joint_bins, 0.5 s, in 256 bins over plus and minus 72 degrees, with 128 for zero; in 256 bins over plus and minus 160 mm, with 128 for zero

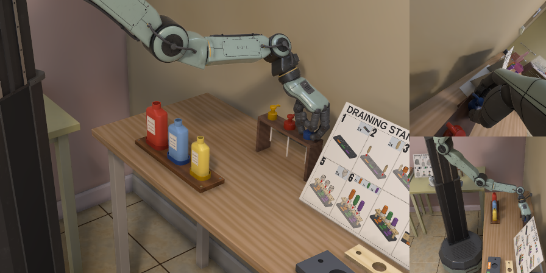R joints -52 38 46 -35 -69 72, 583 475 147, 0 0 -100, 98 -20 0, 24, tips 20 32 149, 31 76 150, 9 75 150, -13 49 77. Torso joints 836. Base. Camera 962 -1043 983, -37 79 -49, 90 43 2

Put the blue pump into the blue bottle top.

129 122 159 134 112 105 18 128 131 127 128 125 127 128 125 127 128 129 125 128 128 128 128
